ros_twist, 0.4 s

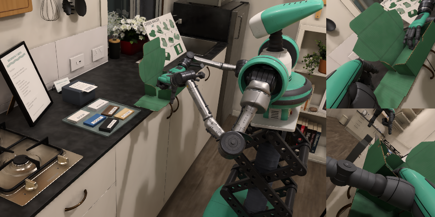R 547 -64 887, 9 42 -90, 6 90 42, 92, tips 122 1 32, 22 107 124, 3 110 125, -12 106 122, -36 114 95. L 463 221 994, 30 -20 -93, -78 52 -36, 71, tips 15 12 123, 15 -104 124, 6 -44 74, -10 -40 66, -21 -39 60. Base. Camera -107 1498 1631, 37 -81 -46, -90 -44 6

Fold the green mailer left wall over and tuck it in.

right_twist: {linear: {x: 0.000, y: 0.000, z: 0.000}, angular: {x: 0.00, y: 0.00, z: 0.00}}
right_gripper: {position: 0.078}
right_thumb: {thumb_x: 0.000, thumb_y: 0.000, thumb_z: 0.000}
right_index: {index_x: 0.000, index_y: 0.000, index_z: 0.000}
right_middle: {middle_x: 0.000, middle_y: 0.000, middle_z: 0.000}
right_ring: {ring_x: 0.000, ring_y: 0.000, ring_z: 0.000}
right_little: {little_x: 0.000, little_y: 0.000, little_z: 0.000}
left_twist: {linear: {x: -0.096, y: 0.110, z: -0.147}, angular: {x: -0.27, y: -0.41, z: -0.09}}
left_gripper: {position: 0.071}
left_thumb: {thumb_x: 0.000, thumb_y: 0.000, thumb_z: 0.000}
left_index: {index_x: 0.000, index_y: 0.000, index_z: 0.000}
left_middle: {middle_x: 0.000, middle_y: 0.000, middle_z: 0.000}
left_ring: {ring_x: 0.000, ring_y: 0.000, ring_z: 0.000}
left_little: {little_x: 0.000, little_y: 0.000, little_z: 0.000}
cmd_vel: {linear: {x: 0.000, y: 0.000}, angular: {z: 0.000}}
